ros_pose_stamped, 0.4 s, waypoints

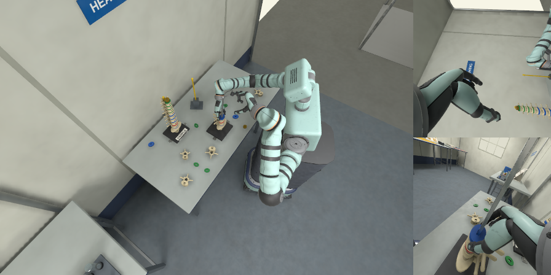R 482 -49 883, -37 19 -91, 43 90 2, 29, tips 13 12 105, 11 68 105, 6 38 52. L 400 162 1328, 73 -18 -66, -19 87 -45, 47, tips 13 1 105, 13 -80 106, 5 -37 63. Base. Camera 389 714 2056, 12 -45 -89, -98 -20 -4
right_pose: {position: {x: 0.4823, y: -0.0494, z: 0.8829}, orientation: {x: -0.214, y: -0.953, z: -0.055, w: 0.205}}
right_gripper: {position: 0.0285}
right_thumb: {thumb_x: 0.0131, thumb_y: 0.0118, thumb_z: 0.1045}
right_index: {index_x: 0.0113, index_y: 0.0680, index_z: 0.1051}
right_middle: {middle_x: 0.0055, middle_y: 0.0379, middle_z: 0.0523}
left_pose: {position: {x: 0.3998, y: 0.1615, z: 1.3281}, orientation: {x: -0.180, y: 0.892, z: -0.177, w: 0.376}}
left_gripper: {position: 0.0466}
left_thumb: {thumb_x: 0.0129, thumb_y: 0.0010, thumb_z: 0.1045}
left_index: {index_x: 0.0129, index_y: -0.0798, index_z: 0.1056}
left_middle: {middle_x: 0.0050, middle_y: -0.0367, middle_z: 0.0627}
base: {forward: 0.0000, left: 0.0000, turn_left: 0.000}

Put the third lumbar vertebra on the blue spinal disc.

right_pose: {position: {x: 0.5110, y: -0.0922, z: 0.9169}, orientation: {x: -0.270, y: -0.936, z: -0.082, w: 0.210}}
right_gripper: {position: 0.0405}
right_thumb: {thumb_x: 0.0131, thumb_y: 0.0033, thumb_z: 0.1045}
right_index: {index_x: 0.0123, index_y: 0.0756, index_z: 0.1052}
right_middle: {middle_x: 0.0055, middle_y: 0.0358, middle_z: 0.0599}
left_pose: {position: {x: 0.4450, y: 0.1606, z: 1.1982}, orientation: {x: -0.168, y: 0.944, z: -0.216, w: 0.185}}
left_gripper: {position: 0.0433}
left_thumb: {thumb_x: 0.0124, thumb_y: -0.0009, thumb_z: 0.1046}
left_index: {index_x: 0.0130, index_y: -0.0766, index_z: 0.1051}
left_middle: {middle_x: 0.0050, middle_y: -0.0367, middle_z: 0.0617}
